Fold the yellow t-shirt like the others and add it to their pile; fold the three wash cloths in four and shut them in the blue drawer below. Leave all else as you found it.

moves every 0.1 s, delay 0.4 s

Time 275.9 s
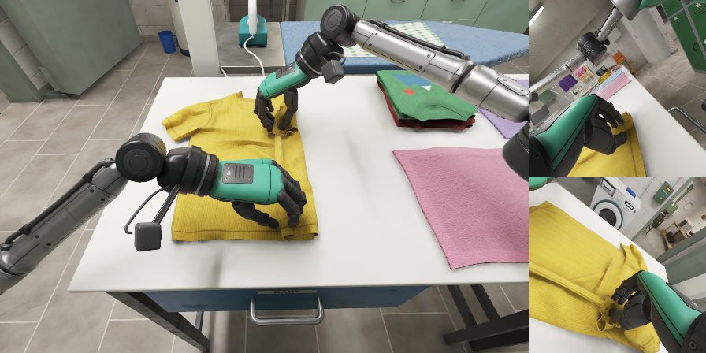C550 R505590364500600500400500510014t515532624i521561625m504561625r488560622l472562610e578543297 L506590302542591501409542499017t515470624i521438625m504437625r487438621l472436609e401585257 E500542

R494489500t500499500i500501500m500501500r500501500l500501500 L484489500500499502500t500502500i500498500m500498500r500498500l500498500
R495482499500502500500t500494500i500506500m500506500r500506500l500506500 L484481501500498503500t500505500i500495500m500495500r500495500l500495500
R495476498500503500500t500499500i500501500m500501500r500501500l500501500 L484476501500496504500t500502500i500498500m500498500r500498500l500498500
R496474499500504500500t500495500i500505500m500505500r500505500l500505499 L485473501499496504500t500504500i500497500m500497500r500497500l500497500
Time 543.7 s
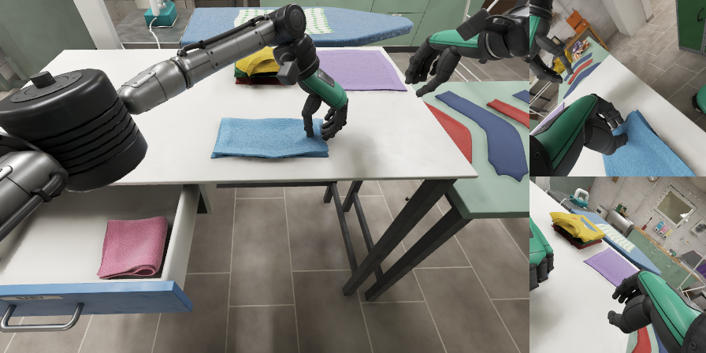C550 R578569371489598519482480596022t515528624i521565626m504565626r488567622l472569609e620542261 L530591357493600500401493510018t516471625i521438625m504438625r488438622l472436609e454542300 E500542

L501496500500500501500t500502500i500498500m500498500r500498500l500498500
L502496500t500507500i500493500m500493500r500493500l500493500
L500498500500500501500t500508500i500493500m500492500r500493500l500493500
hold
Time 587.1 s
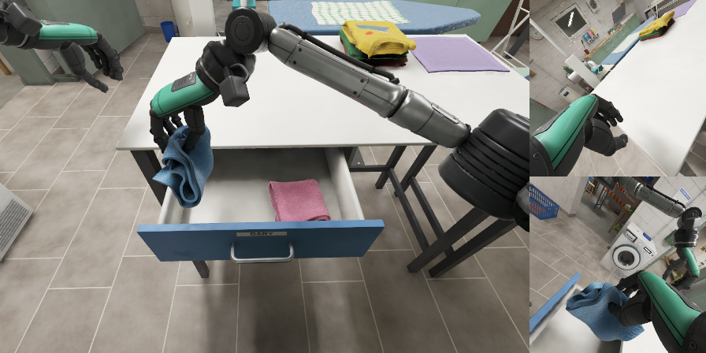C550 R463579332486599499401486495005t522541622i527563626m505560625r487554622l472555610e565553298 L420569373512598514459518411023t515472624i521434625m504434625r487434622l472432609e381540265 E500542

R499528500500500501500
R499525499
R501520500500500501500
R504516500500500501500
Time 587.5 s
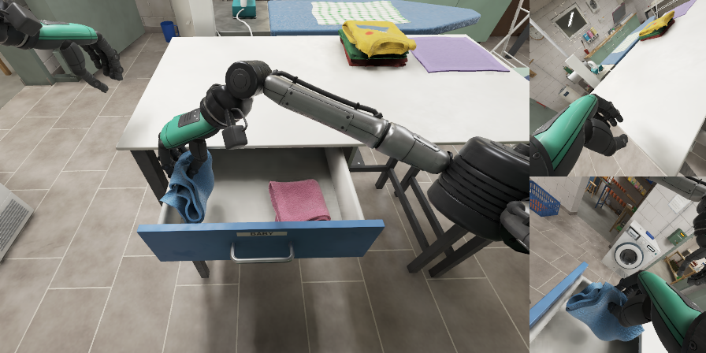C550 R461596332485599500401485495005t522541622i527563626m505560625r487554622l472555610e565561295 L420569373512598514459518411023t515472624i521434625m504434625r487434622l472432609e381540265 E500542

R507513500500500502500
R510512500500500502500
R512510500500500502500
R512509500500500502500
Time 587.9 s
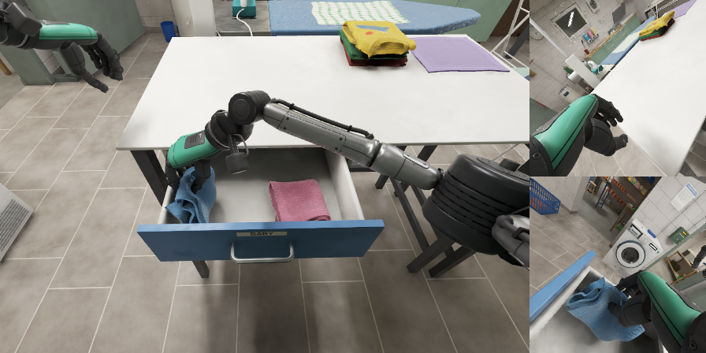C550 R461606332484599499401484495005t522541622i527563626m505560626r487554622l472555610e564565294 L420569373512598514459518411023t515472624i521434625m504434625r487434622l472432609e381540265 E500542

R512509500500500502500
R512509500500500502500
R513509500500499502500
R512508500499499502500
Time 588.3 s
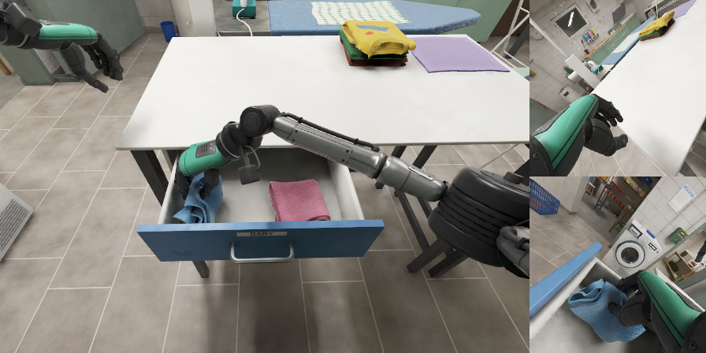C550 R465611332482598499402482495005t522542622i527563626m505560626r487554622l472555610e567568291 L420569373512598514459518411023t515472624i521434625m504434625r487434622l472432609e381540265 E500542

R512509500499500502500
R513508500500500502500
R513508500500500502500
R513508500500500502500e510502495
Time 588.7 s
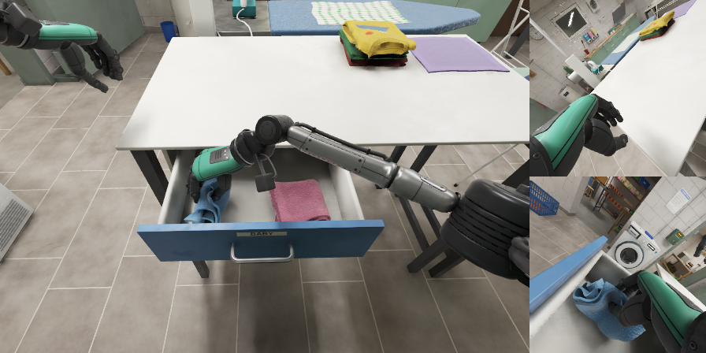C550 R470615332479598500402479495005t522542622i527564626m505560626r487554622l472555610e572571289 L420569373512598514459518411023t515472624i521434625m504434625r487434622l472432609e381540265 E500542

R512507500
R511506500500500501500
R507504500
R505503500
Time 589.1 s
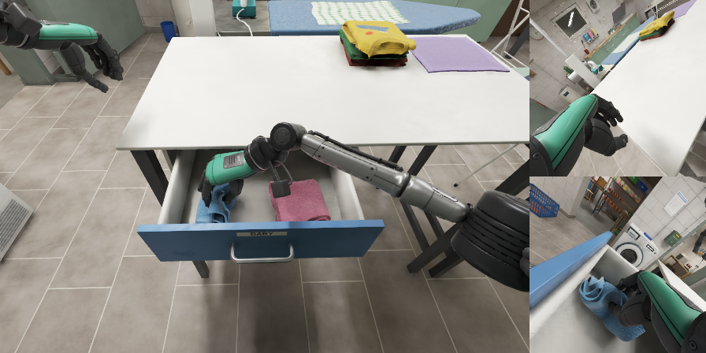C550 R475618332476597499403476495005t522542622i527564627m505560626r487554622l472555610e576573286 L420569373512598514459518411023t515472624i521434625m504434625r487434622l472432609e381540265 E500542

hold
hold
hold
hold
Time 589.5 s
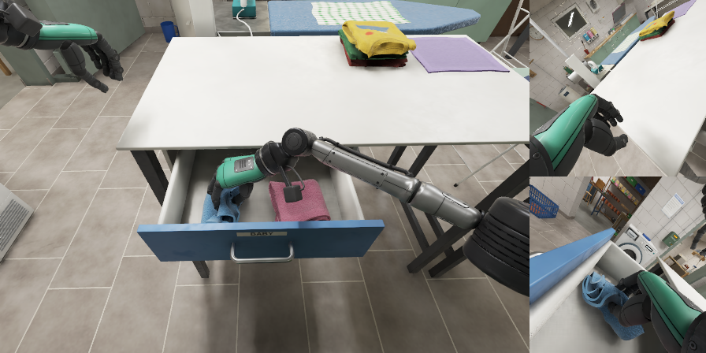C550 R479620332474597499403474495005t522542622i527564627m505560626r487554622l472555610e579574285 L420569373512598514459518411023t515472624i521434625m504434625r487434622l472432609e381540265 E500542

hold
R501501500t497524488i494478492m500490496r500500499l500501500
Rt495507497i494487496m499496498r500504500l500505500
R502501499t493493501i495495498m499500499r500507500l499508500
R503500499t494492502i496496498l500506500
R503500500t495488502i498500499m500505500r500508500l500507500
R503499500t496491501i498502499m501505500r500505500l501505500
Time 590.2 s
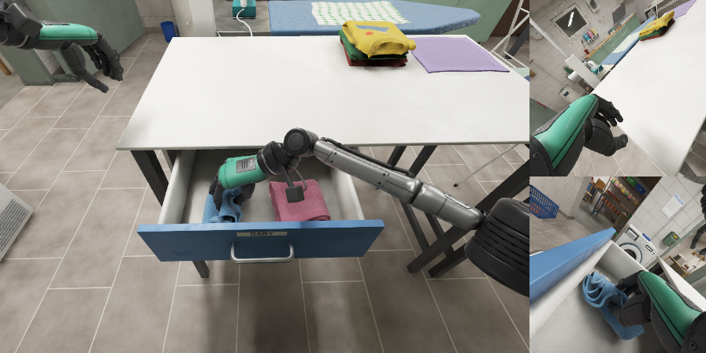C550 R480621332474597499403474495005t521542622i526564627m504560626r487555622l472556610e579574284 L420569373512598514459518411023t515472624i521434625m504434625r487434622l472432609e382540265 E500542

R504500499m501505500
R506500498t500499500
R508500498t501502500
R509500498t502503500i501499500
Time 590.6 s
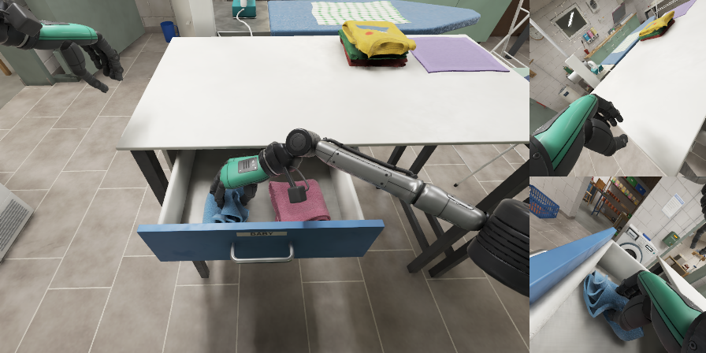C550 R481621332475597499403475495021t514528625i521564625m504564625r487565622l472566610e580574284 L420569373512598514459518411023t515472624i521434625m504434625r487434622l472432609e381540265 E500542

R510500498t501506499i501500500r500496500l500497500
R511500498500500499500t501509498i501497500m500498500l500496500
R511500498t501511497i500496499m500497499
R511500499500500499500t501508498
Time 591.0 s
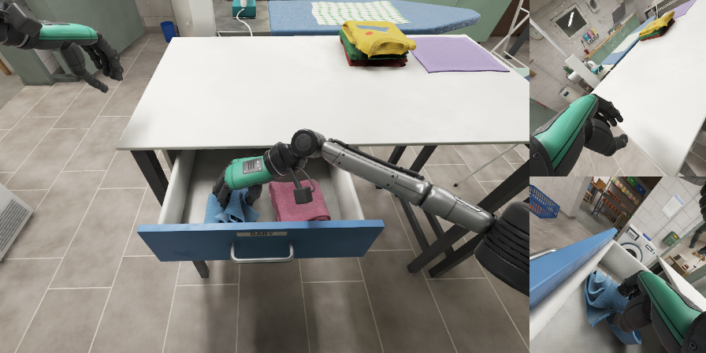C550 R483621332475597499403475495024t514527625i520565625m504567625r487565622l473567610e582574283 L420569373512598514459518411023t515472624i521434625m504434625r487434622l472432609e382540265 E500542

R512500499t500503499r500499500
R512499499t501500500i500499500
R512499499500500499500t500499500
R512498499t500499500m499500500
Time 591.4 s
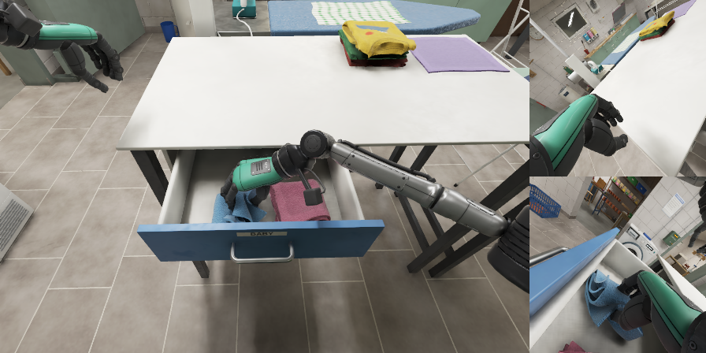C550 R488621331475597499403475495014t515535623i521564625m505565625r487562622l472563610e585574281 L420569373512598514459518411023t515472624i521434625m504434625r487434622l472432609e381540265 E500542

R511498499500500499500t500499501i500499500
R510497499500500499500t500499501
R508494499500500498500l500499500
R506490500r500499500
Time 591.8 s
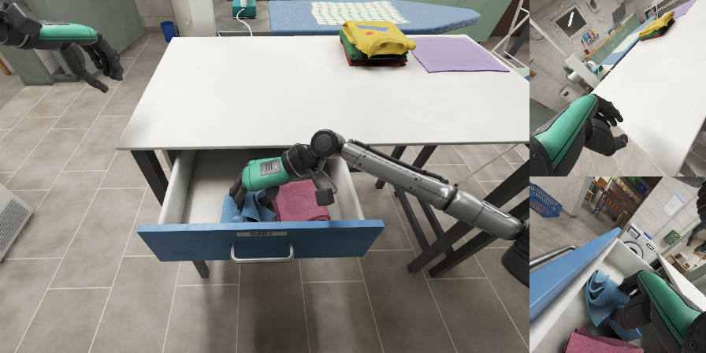C550 R492621330476597499403476495016t515534623i521565625m504565625r487561622l472563610e589573280 L420569373512598514459518411023t515472624i521434625m504434625r487434622l472432609e381540265 E500542

R504485501500501498500t500500499r501500500l500501500
R503480501t500498500i501500500m500500501r500503500l500503500e505488505
R503475501500501498500t500497500r500505500l500505500
R503473502500502498500t500497500i500501500r500505500l500504500
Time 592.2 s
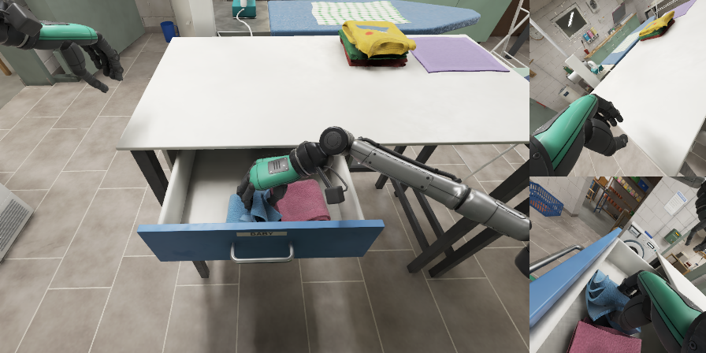C550 R497619330478598500403478495018t515532625i521565625m504565625r487561622l472562610e592572279 L420569373512598514459518411023t515472624i521434625m504434625r487434622l472432609e381540265 E500542

R504473502500503498500
R505473502500503498500
R508472503500504498500
R511471505500506499500
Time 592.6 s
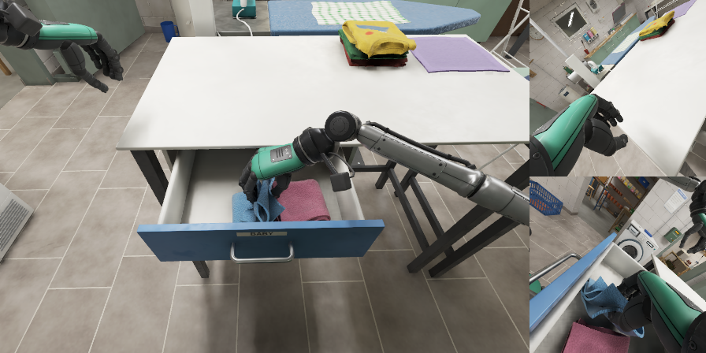C550 R498610331481598500402481497020t515530624i521565625m504565626r487564622l472566610e594568280 L420569373512598514459518411023t515472624i521434625m504434625r487434622l472432609e381540265 E500542

R516469508500509499500
R519467509499511499500
R521465511499512498500
R522466511499513498500e514480496
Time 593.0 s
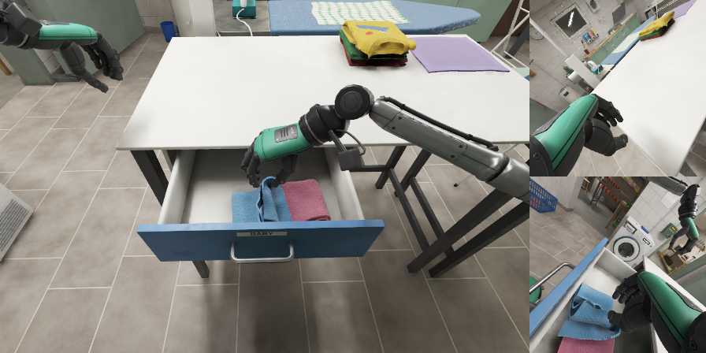C550 R501599332483599501401483502022t515528624i521566625m504565626r488566622l472567610e596563281 L420569373512598514459518411023t515472624i521434625m504434625r487434622l472432609e381540265 E500542

R522469511500513499500
R520473509500511499500
R515480507500509499500
R510487505500506500500
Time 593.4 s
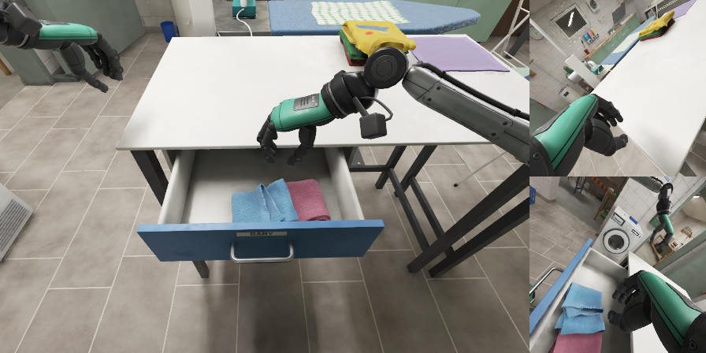C550 R509585336485599503403485518022t515528624i521566625m504565626r488566622l472568610e601557280 L420569373512598514459518411023t515472624i521434625m504434625r487434622l472432609e381540265 E500542

R505493503500503500500
hold
hold
hold
